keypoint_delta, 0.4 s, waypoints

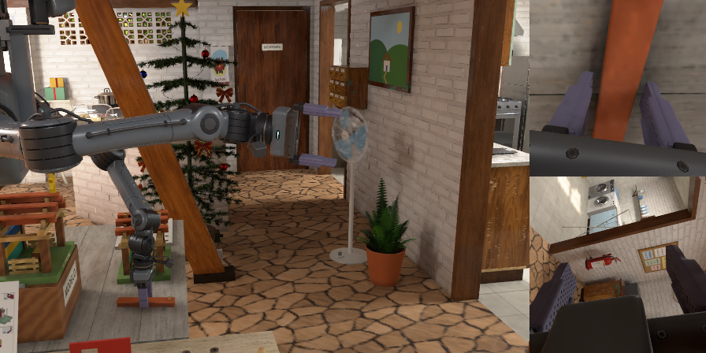R 134 194 1063, 96 10 -25, 7 -99 -13, 94. L -422 869 1689, 0 100 0, -3 0 -100, 49. Base. Camera 1692, 0 25 97, 100 1 0

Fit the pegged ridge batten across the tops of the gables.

R500500500 L500500500502501549499500451 B500500500
